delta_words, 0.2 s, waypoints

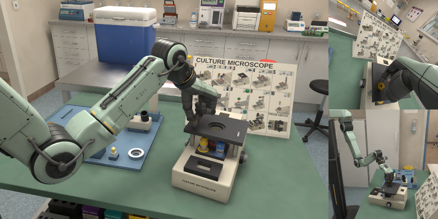R 108 393 713, 2 100 1, 80 -2 59, 3, tips 7 41 148, 27 72 150, 8 54 84, -14 51 75. Camera 561, 1 45 89, 100 -3 0

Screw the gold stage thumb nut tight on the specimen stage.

R left 2 up 1 away 1 tipaway 0 close 2t515509498i497491497m500500499r500500500
